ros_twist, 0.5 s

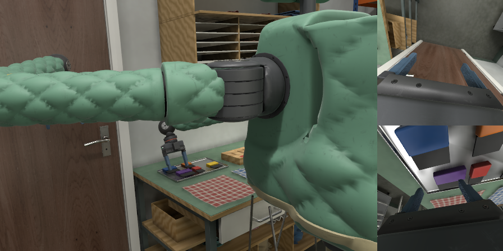R 823 -49 853, -42 0 -91, -1 -100 0, 87. L 755 467 1159, 0 0 -100, 0 100 0, 110. Base. Camera -430 707 1346, 82 -54 -19, -56 -83 -6

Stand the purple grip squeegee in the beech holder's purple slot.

right_twist: {linear: {x: 0.002, y: -0.020, z: -0.005}, angular: {x: 0.00, y: 0.00, z: 0.00}}
right_gripper: {position: 0.084}
left_twist: {linear: {x: 0.000, y: 0.000, z: 0.000}, angular: {x: 0.00, y: 0.00, z: 0.00}}
left_gripper: {position: 0.110}
cmd_vel: {linear: {x: 0.000, y: 0.000}, angular: {z: 0.000}}
